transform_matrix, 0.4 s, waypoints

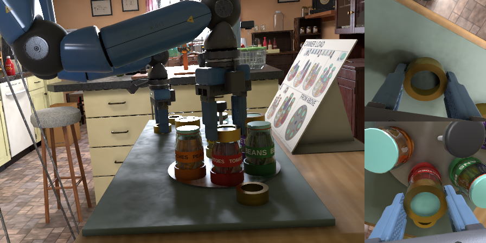R 555 -157 115, 0 0 -100, 84 54 0, 55. L 386 305 28, 0 0 -100, -27 96 0, 55. Base. Camera 511 -881 290, -5 98 -20, 100 4 -7
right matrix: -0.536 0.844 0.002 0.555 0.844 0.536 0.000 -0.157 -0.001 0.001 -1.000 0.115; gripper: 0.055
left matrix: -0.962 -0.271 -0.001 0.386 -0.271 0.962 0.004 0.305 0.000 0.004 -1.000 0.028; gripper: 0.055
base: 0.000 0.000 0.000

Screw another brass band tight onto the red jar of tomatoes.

right matrix: 0.301 0.954 0.003 0.556 0.954 -0.301 -0.002 -0.157 -0.001 0.003 -1.000 0.111; gripper: 0.045
left matrix: -0.962 -0.271 -0.002 0.387 -0.271 0.962 0.004 0.305 0.001 0.004 -1.000 0.028; gripper: 0.045
